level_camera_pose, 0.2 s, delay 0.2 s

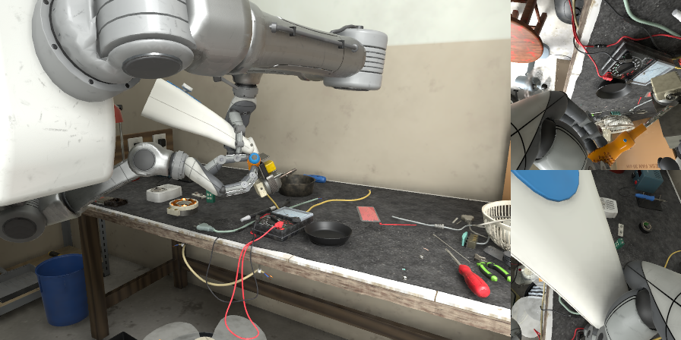R -47 173 972, 12 88 -45, -36 46 81, 6, tips 17 41 131, 25 67 133, 6 60 131, -10 69 129. L -17 188 886, 89 -35 30, -44 -84 32, 18, tips 16 -32 133, 26 -64 135, 8 -68 135, -11 -66 131. Camera 389, 0 22 98, 100 1 0
R488543493512588455464546581006t500500500i500500500m500500500r500500500 L496547472589465530456416532018t500500500i500500500m500500500r500500500

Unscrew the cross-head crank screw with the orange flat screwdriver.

R488542493511589455465546582000t491525489i499489498m500496498r499493498 L491548472594468508467412535004t494462483i497516494m498514493r500506498
